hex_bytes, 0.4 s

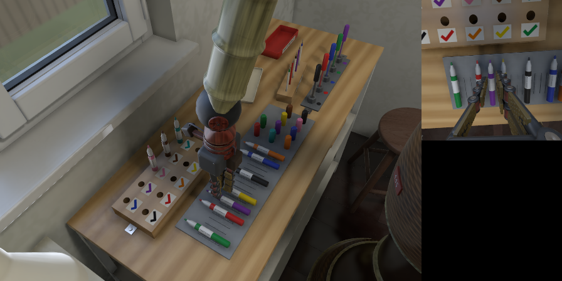R -17 697 449, -2 100 3, 57 -1 82, 19. Camera 755, -4 76 65, 100 6 0

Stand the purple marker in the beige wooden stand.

7E47FC81080A7A57D6DA3
